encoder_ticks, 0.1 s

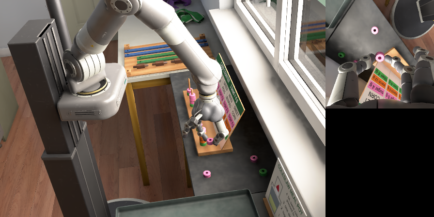R joints 39 39 37 125 -57 36 -120, 486 -50 126, 1 0 -100, -82 57 -1, 23, tips 0 -24 176, 30 98 175, 0 22 178, -30 103 174. Torso joints 879. Camera 531 -1227 1083, -14 81 -56, 99 10 -11
2495,2489,2469,3473,1397,2453,684,23,0,-24,176,30,98,175,0,22,178,-30,103,174,879

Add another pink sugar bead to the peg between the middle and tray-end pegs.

2465,2446,2510,3506,1431,2471,721,8,0,-18,174,30,96,176,0,15,176,-30,108,170,878
